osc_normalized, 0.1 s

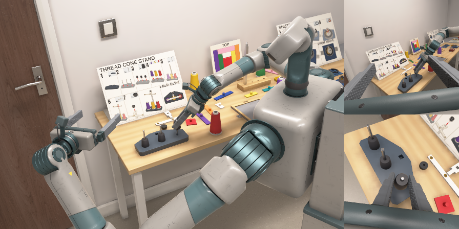R 637 -126 84, 55 27 -79, 45 -89 0, 33. L 557 340 395, 36 -93 -9, -93 -37 3, 128. Base. Camera -315 947 1019, 57 -63 -52, -76 -64 -6

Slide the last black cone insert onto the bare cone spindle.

[-0.001, 0.003, -0.043, 0.000, 0.000, 0.000, 0.63, 0.000, 0.000, 0.000, 0.000, 0.000, 0.000, -1.00, 0.000, 0.000, 0.000]
